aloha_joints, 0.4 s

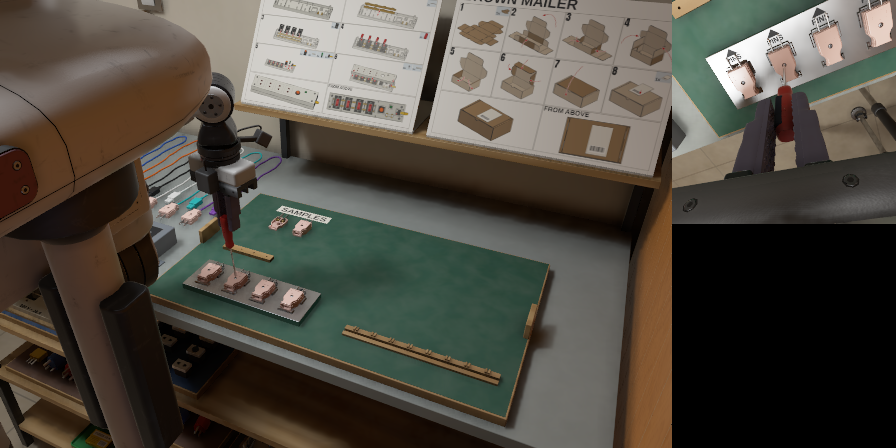R joints -79 93 76 136 78 97 132, 561 58 969, 0 -1 -100, -18 -98 1, 15. Torso joints 631. Base. Camera -130 -481 1505, 76 37 -54, 43 -90 0
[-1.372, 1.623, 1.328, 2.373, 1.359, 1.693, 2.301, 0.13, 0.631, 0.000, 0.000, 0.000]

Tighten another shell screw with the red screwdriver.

[-1.390, 1.696, 1.350, 2.371, 1.325, 1.627, 1.618, 0.05, 0.632, 0.000, 0.000, 0.000]
